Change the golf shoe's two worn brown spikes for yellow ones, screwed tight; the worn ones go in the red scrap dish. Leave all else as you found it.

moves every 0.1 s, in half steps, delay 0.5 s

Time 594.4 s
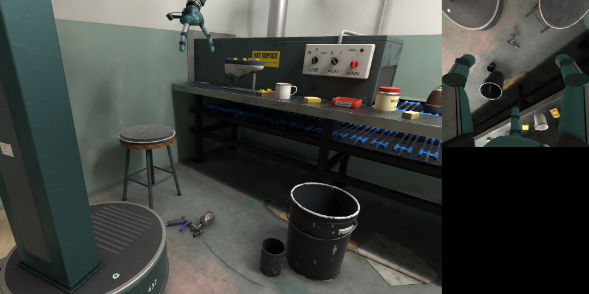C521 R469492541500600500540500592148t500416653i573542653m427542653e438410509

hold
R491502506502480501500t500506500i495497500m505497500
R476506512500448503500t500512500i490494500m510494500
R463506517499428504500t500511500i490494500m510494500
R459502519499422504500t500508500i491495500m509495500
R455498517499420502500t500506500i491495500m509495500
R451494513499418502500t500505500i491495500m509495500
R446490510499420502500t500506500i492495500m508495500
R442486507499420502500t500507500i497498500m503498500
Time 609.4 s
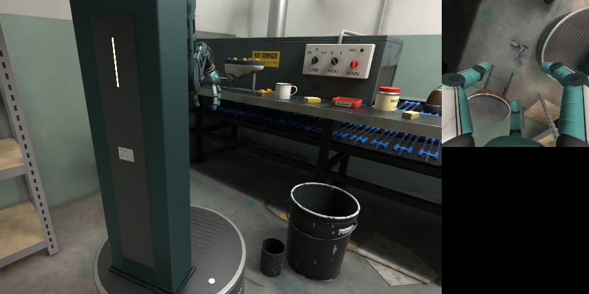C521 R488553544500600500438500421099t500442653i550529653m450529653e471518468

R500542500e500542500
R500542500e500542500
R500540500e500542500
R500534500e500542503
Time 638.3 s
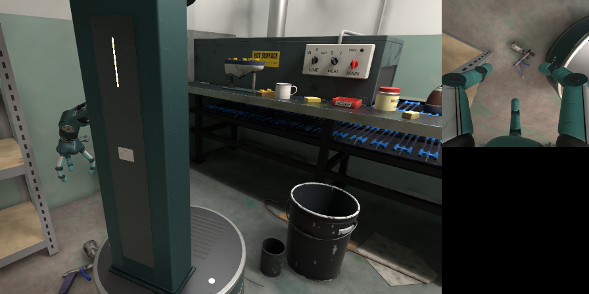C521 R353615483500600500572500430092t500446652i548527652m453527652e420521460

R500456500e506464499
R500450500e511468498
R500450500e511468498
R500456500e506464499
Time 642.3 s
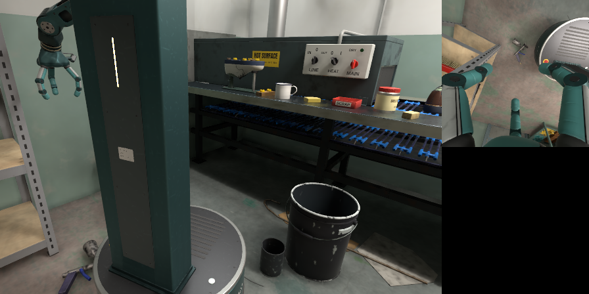C521 R353533483500600500572500430092t500446652i548527652m453527652e422443460

R500484500e494472501
R500492500e500490500
Re503500500
hold
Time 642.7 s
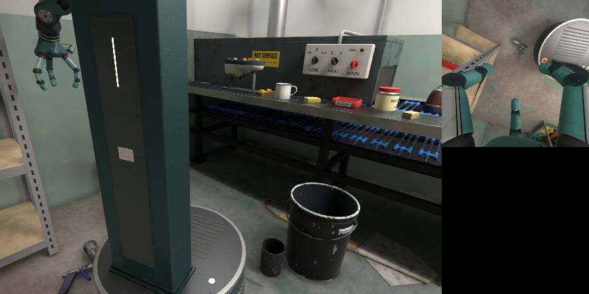C521 R353525483500600500572500430092t500446652i548527652m453527652e421434460

R500498500
hold
hold
R516488509500510500500t500506500i495497500m505497500
R533474519500522500500t500511500i490494500m510494500
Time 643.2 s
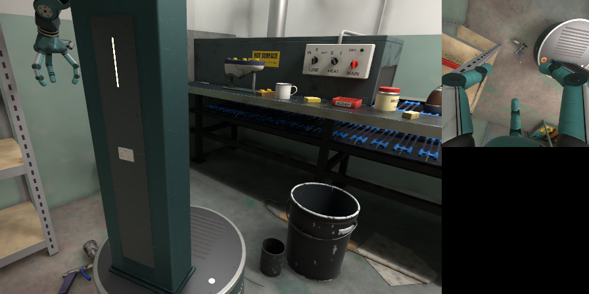C521 R353523483500600500572500430092t500446652i548527652m453527652e420428460

R550464527500536500500t500512500i489494500m511494500
R559456531500548500500t500512500i490494500m510494500
R567452534500560500500t500512500i490494500m510494500
R567450537500568500500t500512500i490494500m510494500
R566450539501572498500t500505500i490494500m510494500
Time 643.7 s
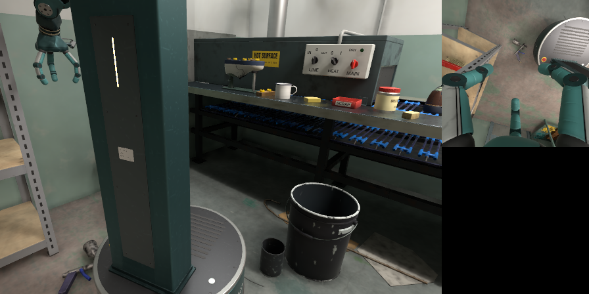C521 R355521484500600500568500427086t500450652i545526652m456525652e422430460

R564452538501574498500t500505500i496498500m504498500
R564452538501574498500t500504500i496498500m503498500
R565452536500574497500t500504499i496498499m504497499
R566450539500572497500t500511496i486492495m514492494
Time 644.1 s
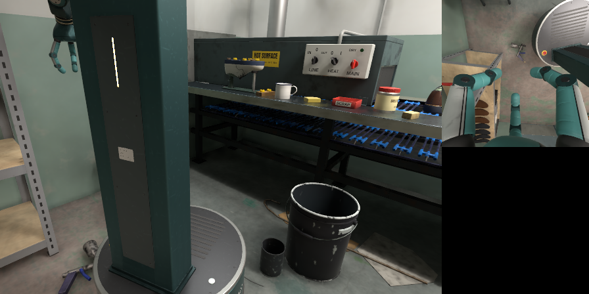C521 R366513490499600500542500409059t500464653i534519652m467519652e436437459

R566450539501566498500t500501500i499499500m501499500
R559456534501556498500t500497502m496502502
R552462531500544497500t500495502
R539470524500530497500
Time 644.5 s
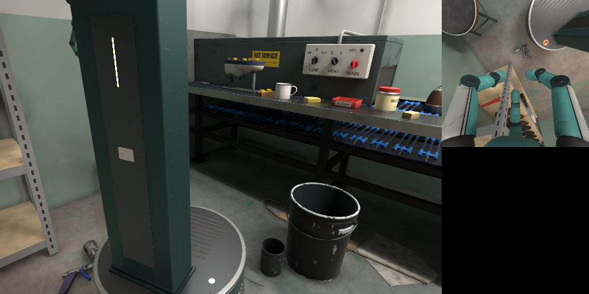C521 R382501498499600500483500401040t500473652i525514652m476514652e442440460

R527478517500520500500
R516488509500510500500
hold
hold
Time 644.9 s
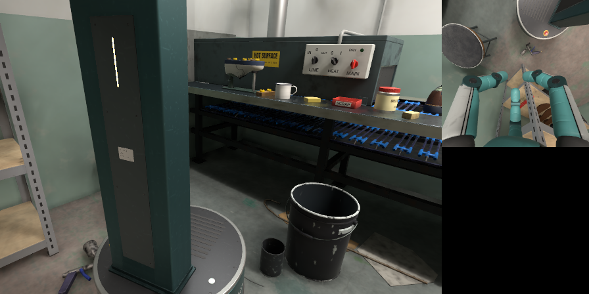C521 R396491505499600500442500419034t500474652i521512652m479512652e445440462

hold
B501500501
B506500509
B515500524
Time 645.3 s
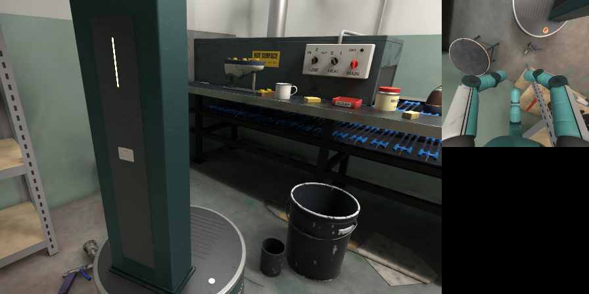C521 R401487508499600500432499427037t500474652i523513652m477513653e446440464

B525501542
R501502506 B534502556
R501502506 B540502565
B543503568
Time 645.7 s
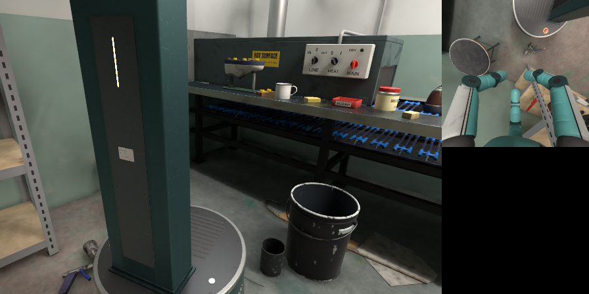C521 R401487508499600500432500427037t500474652i523513652m477513653e446440464

B543503568
B539502561
B531502549
B522501536
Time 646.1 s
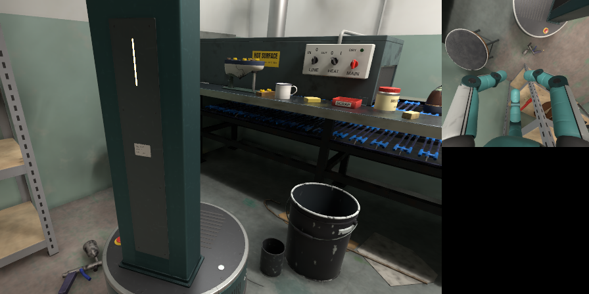C521 R396487510499600500441500420037t500474652i523513652m477513653e446440471

B512500518
R501498496 B506500501
B510500489
B521500479
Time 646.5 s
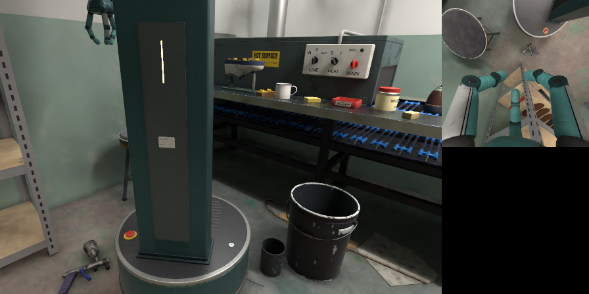C521 R387488514499600500459500409037t500474652i523513652m477513653e444440484

B533499468
R502502514 B543499459
B551498452
B558497446
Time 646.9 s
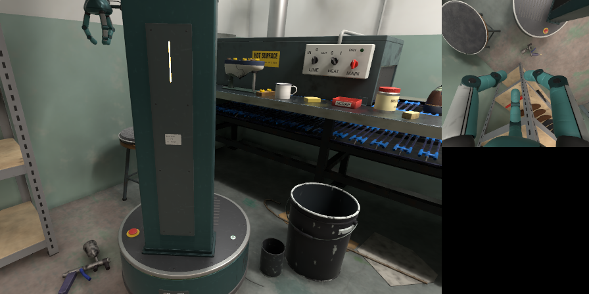C521 R385487515500600500463500407037t500474652i523513652m477513653e443440489

R503500500500502500500 B563497440
B566496438
B568496436
B568496437
